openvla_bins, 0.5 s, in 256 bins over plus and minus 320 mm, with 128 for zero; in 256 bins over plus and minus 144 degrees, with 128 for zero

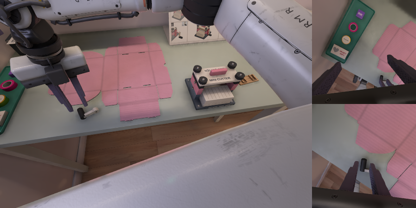R -244 1 407, -11 61 78, 83 -38 41, 31. L -443 -143 298, 0 54 84, 65 -64 41, 128. Base. Head -19 57. Camera 391, 0 -55 -84

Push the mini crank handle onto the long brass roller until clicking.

126 129 129 128 128 127 61 128 128 128 128 128 128 255 128 128 128 128 128
